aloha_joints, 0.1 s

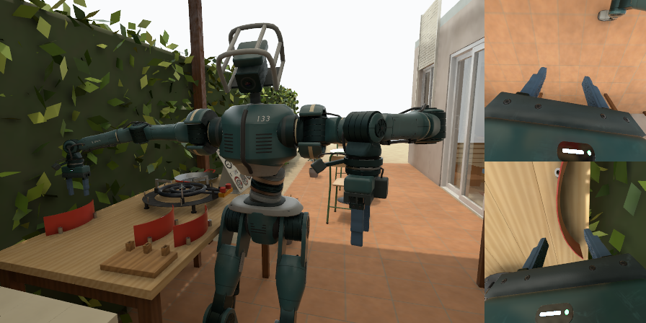R joints 85 97 -103 39 -75 80 -70, 163 -803 147, 0 1 -100, 17 -98 -1, 70. L joints 100 69 -97 102 -86 92 -66, 441 370 231, 0 0 -100, -99 14 0, 70. Torso joints 432. Base. Camera 1042 373 471, -91 -39 -16, -39 92 -3
[1.753, 1.212, -1.693, 1.774, -1.502, 1.603, -1.154, 0.63, 1.486, 1.694, -1.794, 0.672, -1.314, 1.394, -1.221, 0.63, 0.432, 0.000, 0.000, 0.000]

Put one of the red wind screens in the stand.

[1.753, 1.212, -1.693, 1.774, -1.502, 1.603, -1.154, 0.63, 1.481, 1.686, -1.807, 0.643, -1.298, 1.384, -1.298, 0.63, 0.432, 0.000, 0.000, 0.000]
